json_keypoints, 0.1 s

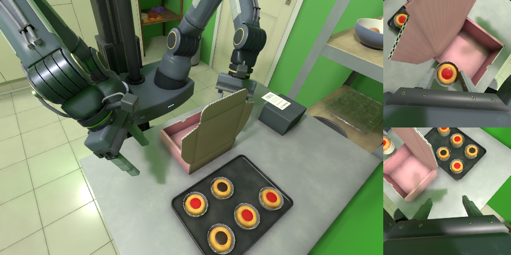R 471 -225 130, 32 34 -88, 73 -69 0, 75. L 467 83 100, 23 -36 -91, -85 -53 0, 60. Base. Camera 750 -317 524, -51 46 -72, 61 79 7
{"right": {"points": [432.7, -265.7, 235.9, 436.8, -192.4, 129.8, 505.8, -257.7, 129.9]}, "left": {"points": [439.8, 125.5, 209.1, 432.9, 61.4, 100.2, 500.8, 104.3, 100.3]}, "base": [0.0, 0.0, 0.000]}

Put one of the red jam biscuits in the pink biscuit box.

{"right": {"points": [432.5, -265.8, 235.9, 436.7, -192.4, 129.8, 505.7, -257.7, 129.9]}, "left": {"points": [430.7, 70.0, 208.2, 431.4, 5.8, 99.7, 491.6, 53.3, 99.2]}}
